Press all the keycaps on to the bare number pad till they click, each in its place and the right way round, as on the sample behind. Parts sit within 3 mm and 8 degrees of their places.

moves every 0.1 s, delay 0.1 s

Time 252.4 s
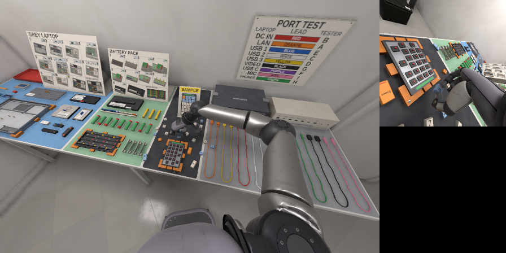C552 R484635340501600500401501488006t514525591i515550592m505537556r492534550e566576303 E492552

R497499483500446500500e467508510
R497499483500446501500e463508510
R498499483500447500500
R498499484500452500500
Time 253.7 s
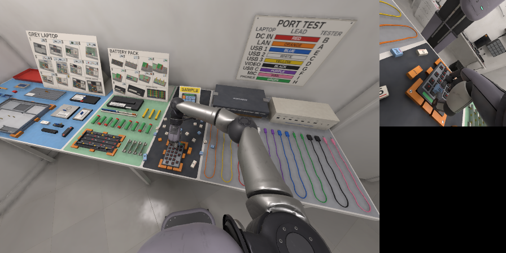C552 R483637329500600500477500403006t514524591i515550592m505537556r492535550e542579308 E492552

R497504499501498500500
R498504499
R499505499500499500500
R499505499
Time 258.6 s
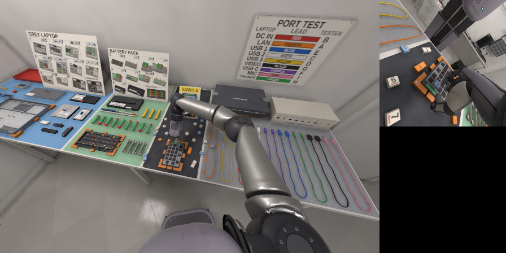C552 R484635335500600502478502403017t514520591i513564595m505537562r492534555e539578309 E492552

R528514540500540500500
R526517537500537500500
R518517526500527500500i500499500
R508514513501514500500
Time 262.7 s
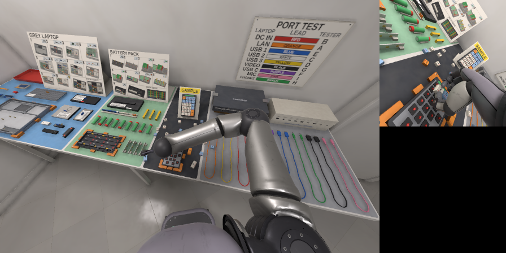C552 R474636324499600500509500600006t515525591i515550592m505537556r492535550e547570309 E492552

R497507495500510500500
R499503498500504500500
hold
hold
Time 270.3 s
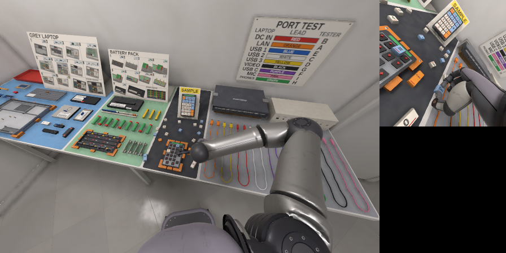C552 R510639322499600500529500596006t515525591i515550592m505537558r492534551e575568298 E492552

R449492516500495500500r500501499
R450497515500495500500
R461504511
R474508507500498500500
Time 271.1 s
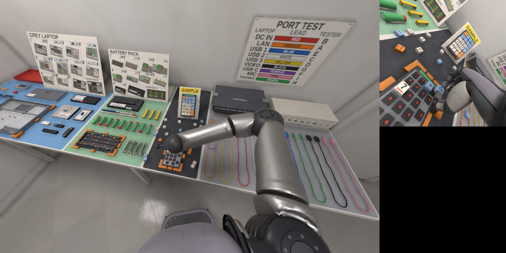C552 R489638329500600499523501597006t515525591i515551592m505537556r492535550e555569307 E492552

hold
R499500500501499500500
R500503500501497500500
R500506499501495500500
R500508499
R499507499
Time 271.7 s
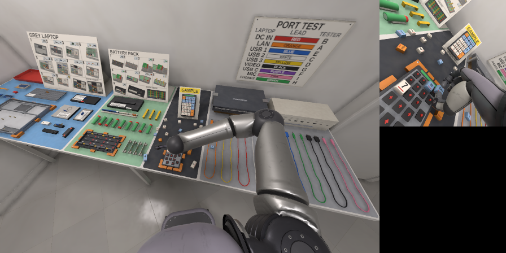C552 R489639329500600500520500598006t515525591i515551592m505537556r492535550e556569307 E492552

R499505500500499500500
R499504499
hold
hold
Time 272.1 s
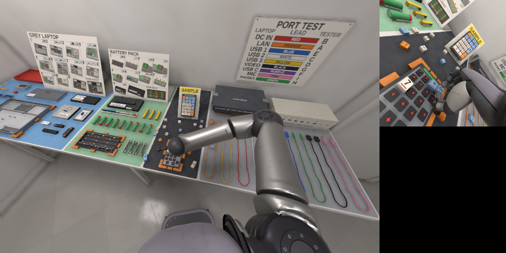C552 R489642329500600500518500598006t515525591i515551592m505537556r492535550e556570307 E492552

hold
R499500500t499502499i500497499r500500499
R500500500499500500500t500501500i500499500r500500499
R500496500496500500500t500499500i500501500r500500501
R500491499492500501500t500497500i500502500r500500501e508498498
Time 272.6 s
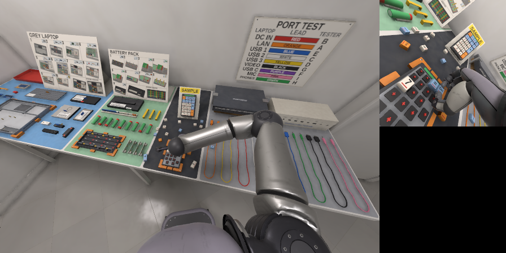C552 R489642329500600500518500598006t515525591i515551592m505537556r492535549e556570307 E492552

R501489494489500502500t500496500i500504499
R503491488489500502500t499495500i499507499m500500501
R502495488492500501500t499499500m500500503r500499502
Ri499503500m500500504r500499504
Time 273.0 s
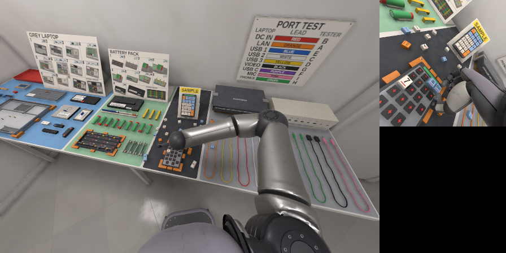C552 R489639327498599488518512598012t515521591i515555592m505537556r492535550e559569306 E492552

Rm500500504r500499504
Rm500500503
Rm500500502
Rr500500501
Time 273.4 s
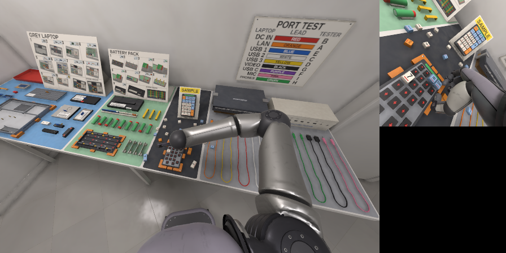C552 R490639325497599485517515597013t514521591i514558592m505536561r492534555e559569306 E492552

R497500496m500500501
R495501494500501501500
R496502494
R498503497
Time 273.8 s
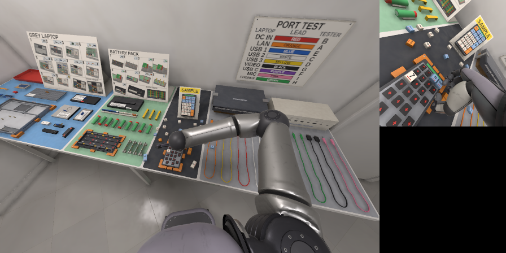C552 R489639324497599485518515597013t514521591i514558592m505536562r492534555e559569306 E492552

R499504499
R499505499
R499506499
R499507499
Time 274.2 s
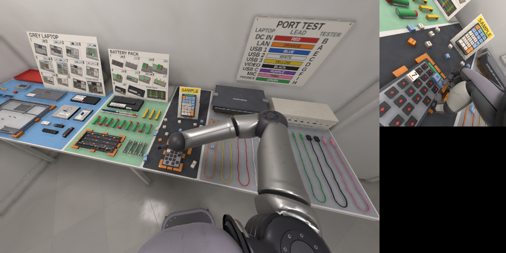C552 R488640324496599485518515597013t514521591i514557591m505536562r492534555e558570306 E492552

R499510499
R499511498
R499511497498499499500i499502503
Ri499503504
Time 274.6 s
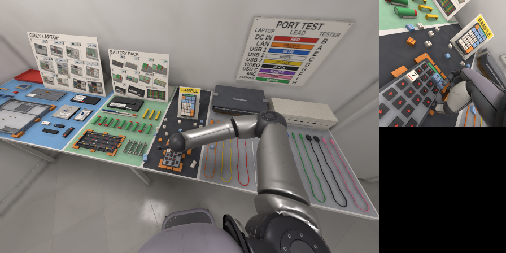C552 R488641325496599487518514597012t514521591i515555588m505536562r492534555e558570307 E492552

Ri499504505
Ri499505506
hold
R498508497t500499500i498506507
R498500497499500499500i498507507
R499492497502500499500i498508507
R499486497508500498500e498495501
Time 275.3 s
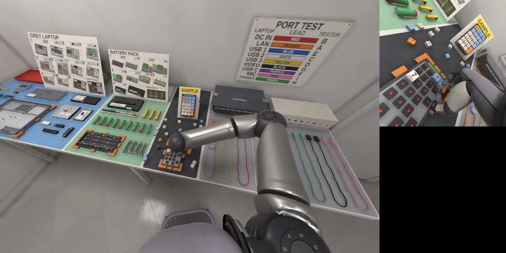C552 R488641324497599487518513597013t514521591i514557591m505536562r492534555e557570307 E492552

R501483499513499497500
R507487501511496498500i500498498
R518493506506492499500i501496496
R538498516501485500500i501496496
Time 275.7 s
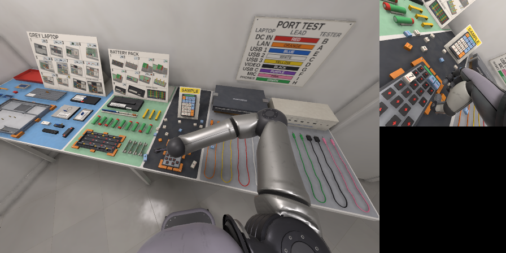C552 R489636324499600499517501599016t514520591i513563596m505536562r492534555e558568306 E492552

R555501524500479500500
R564507528500475500500e571499456
R562514527500475500500
R548517521500481500500
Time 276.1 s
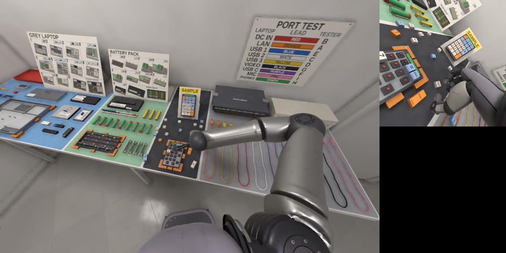C552 R503636330500600500498500600015t514520591i514559592m505536562r492534555e578565296 E492552

R531517514501487500500
R515515507
R505513502
R501507500
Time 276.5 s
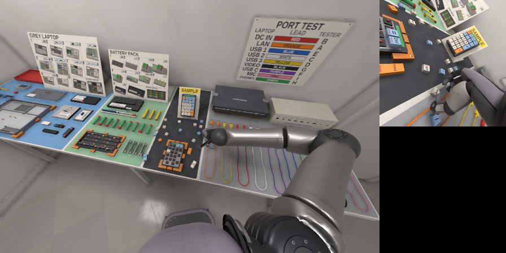C552 R520643338499600500475500597015t514520591i514559592m505536562r492534555e589567287 E492552

hold
hold
hold
R499503499t500503500i500495500
R498506499499500499500
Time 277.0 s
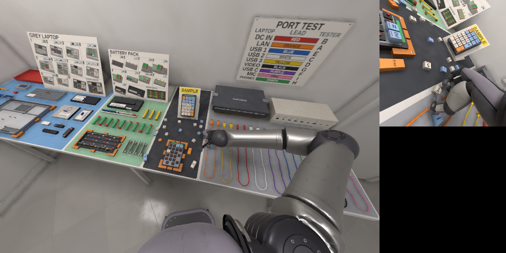C552 R521645338499600500474500597015t514520591i514559592m505536562r492534555e589568287 E492552

R498506499t501503500i501495500
R499504499t501503500i501495500
Rt500503500i500495500
Rt500503500i501495500
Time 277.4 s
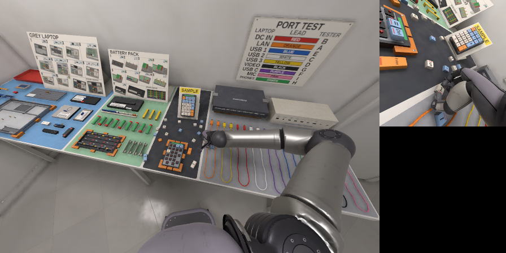C552 R520647338500600499474501597008t515523591i515553592m505536562r492534555e588568288 E492552

Rt499499499i500499499
R499499499t500501498i501497498m500500498r500500499
R499493500m500500497r500500497
R498486499t500503499i500497499
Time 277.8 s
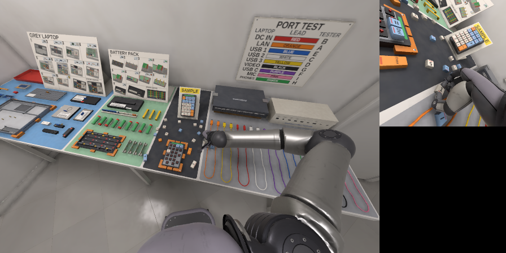C552 R520647338500600499474501597007t514524590i515551592m505536562r492534555e588569288 E492552

R492476496500502500500t500503499m500500497
R484471492500504500500m500500497r500500498
R470475485500508500500r500500498
R456484479500512500500
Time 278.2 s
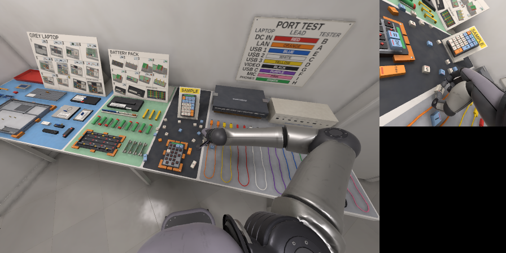C552 R518640336500600499477501597006t515525590i515551592m505537558r492534552e588566287 E492552

R444492472500515499500
R436497469500517499500i501496498m500501499r500501499e437507542
R433499466500518500500
R433499466501519500500
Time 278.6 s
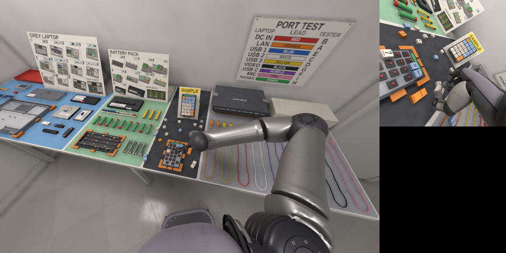C552 R500636328501600499494501600006t515525590i515551592m505537557r492534551e572564300 E492552

R438499468501517500500
R446500472500515500500
R461504479500510500500
R475508486500507500500e469517501
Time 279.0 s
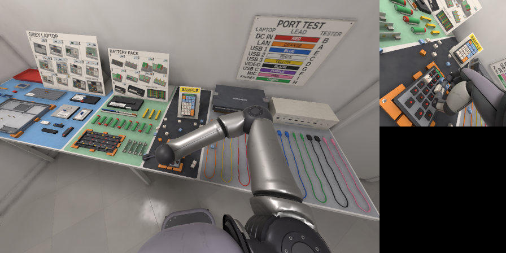C552 R478635316500600500516500599006t515525590i515551592m505537556r492535550e544568309 E492552

R487507493e486513500
R495504497
hold
hold
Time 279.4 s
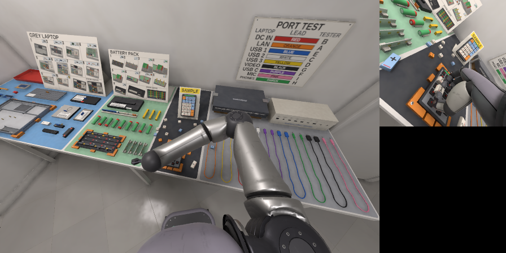C552 R471638313500600499522500598006t515525590i515551592m505537556r492535550e536573309 E492552

hold
R500504499500501500500
R500507499501502500500
R499508499
R499507500
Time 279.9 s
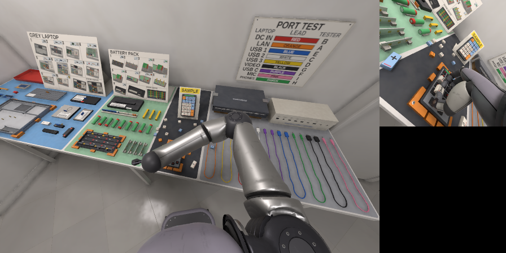C552 R471640313500600500523500597007t515525590i515551592m505537556r492535550e535574309 E492552

R499505500
R500504500
hold
R500501499
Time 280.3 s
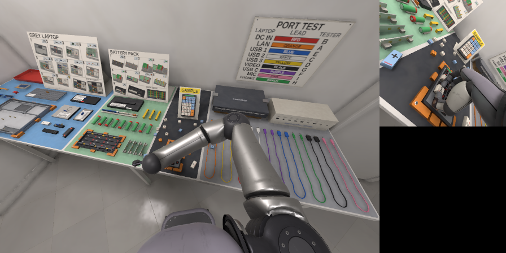C552 R471642313500600500524500597007t515525590i515551592m505537556r492535550e535575309 E492552

hold
hold
Rt500501499i500497498
R500500499499500501500t500501500i500499500
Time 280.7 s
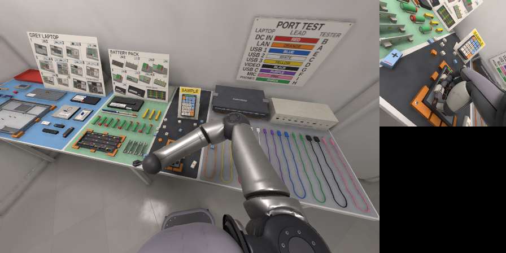C552 R471642313500600500524500597007t515525590i515551592m505537556r492535550e535575309 E492552

R500496500495500501500t500499500i500501500
R500491499491500502500t500497500i500502500
R501489494489500503500t500496500i500504500
R502491488489500503500i499506500m500500502r500500501
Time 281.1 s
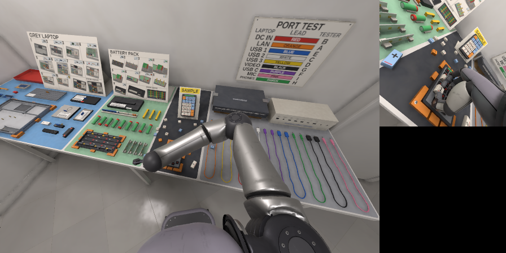C552 R471641313499600495524505597008t515524590i515552592m505537556r492535550e537574309 E492552

R502494489m500499504r500499503
Rm500499504r500499504
R500499498499500500500m500500504r500499504
hold
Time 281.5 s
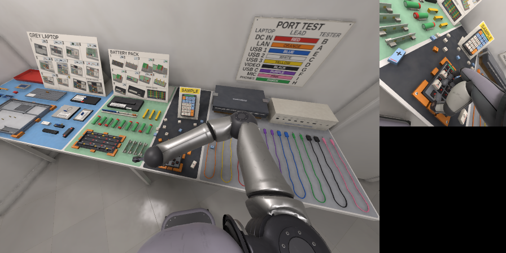C552 R472639309496599486523515596014t515521590i514557592m505537559r492534552e539574309 E492552

Rm500500502
hold
hold
R497500497
R494500494
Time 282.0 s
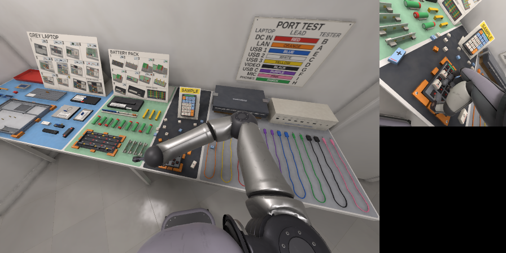C552 R472639309496599485523516596014t515521590i514558592m505537562r492533555e540574309 E492552

R494502494
R497503497
R499505499
R500505499e499508499
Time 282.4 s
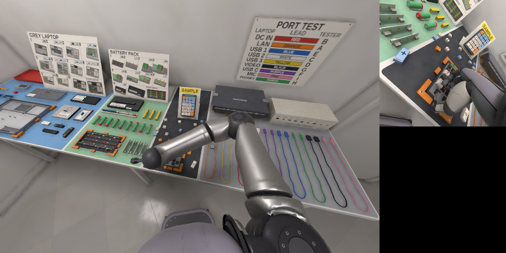C552 R470640308496599485523516596014t515521590i514558592m505537562r492533555e538574309 E492552

R500506499e499508499
R500508499
R499510499
R499511498
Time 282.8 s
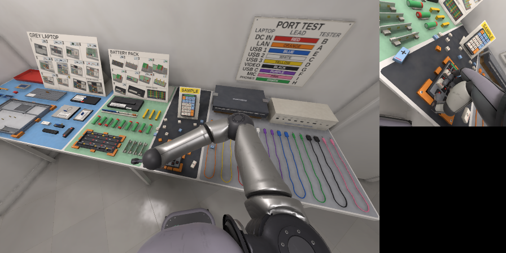C552 R470641308496599486523515596013t515521590i514557591m505537562r492533555e538576309 E492552

R499511498
Ri499503504
hold
Ri499504506
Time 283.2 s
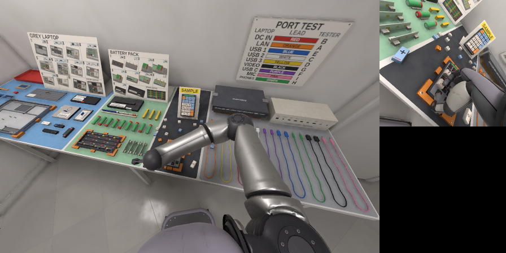C552 R470642309496599487524514596012t515521590i515555588m505537562r492533555e537576310 E492552

Ri499505506
R499507497i499505505
R499500497499500499500i499505505
R499491497502500498500t499500500i498506506
R498485497508500497500i498506506
R498482499512499497500i499505503e484482500
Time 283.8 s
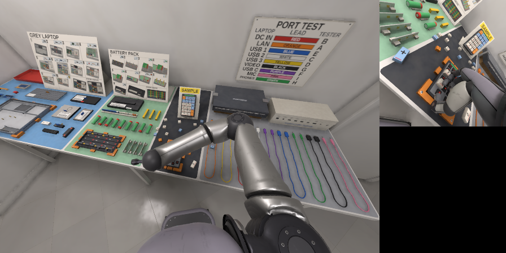C552 R470640308497599488524513596014t514521590i514558592m505537562r492533555e537575309 E492552

R496487506511496498500i500498498e488479501
R493493518506491499500i501497497e497481500
R486498539502483499500i501497497e505487500
R480501557500475500500i500498498
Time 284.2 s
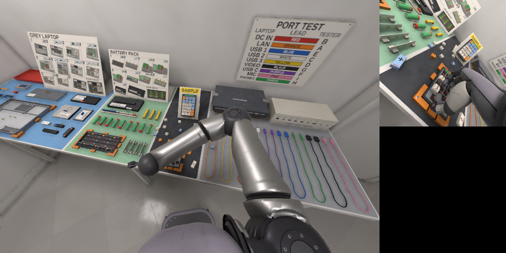C552 R469636311500600500519500598015t514521590i514560593m505537562r492533555e533569310 E492552

R477507566500471500500i500499499
R478513565500471500500
R483517551501477500500
R488517534501484501500
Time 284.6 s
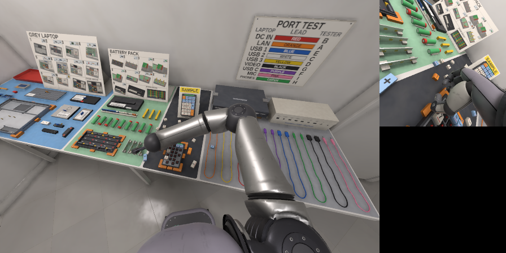C552 R462638332501600499487501599014t514521590i514559592m505537562r492533555e535566309 E492552

R494515517
R497512506
R499507501500499500500e500510500
Re500507500
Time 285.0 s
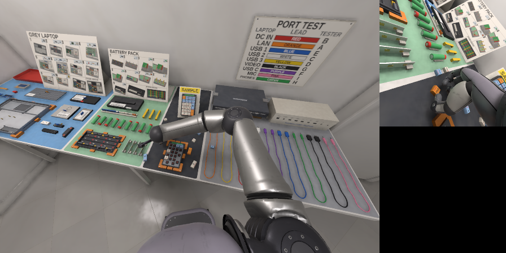C552 R459643341500600500473500596014t514521590i514559592m505537562r492533555e534569309 E492552

hold
hold
hold
hold
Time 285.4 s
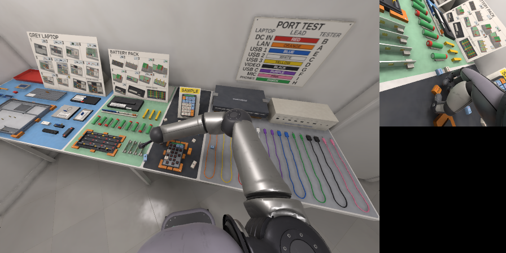C552 R459645341500600500473500596014t514521590i514559592m505537562r492533555e535571309 E492552

hold
R499503499t501504500i501495500
R499506499500499501500
R499506499t501504500i501495500
R499504499i500495500
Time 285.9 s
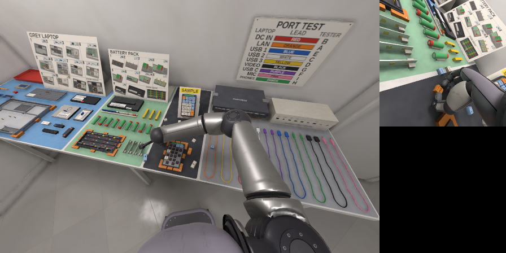C552 R458646341500600500473500596010t514523591i515555592m505537562r492533555e534572309 E492552

Rt500502500i500495500
Rt500502500i500495500
Rt500499499i500499499
R500499499t500501498i500498498m500500498r500501498
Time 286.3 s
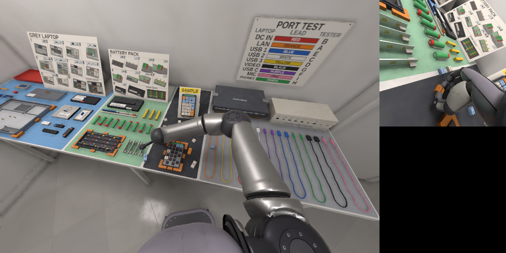C552 R458647341499600500472500596006t514525591i515551592m505537562r492533555e534572309 E492552

R500494499m500500497r500500497
R501486499t501504499i501497499
R504476497501493500500m500500497r500500498
R509471494501482500500t500503499m500500497r500500498
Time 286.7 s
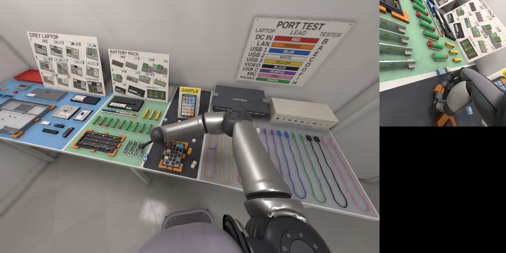C552 R459644341499600500472500596006t515525590i515551592m505537560r492534552e535571309 E492552

R519475489500464500500i500496499r500501498e543478497
R526484484500450500500m500500498e553480493
R525492484500450500500e542481492
R520496487500459500500e524473492
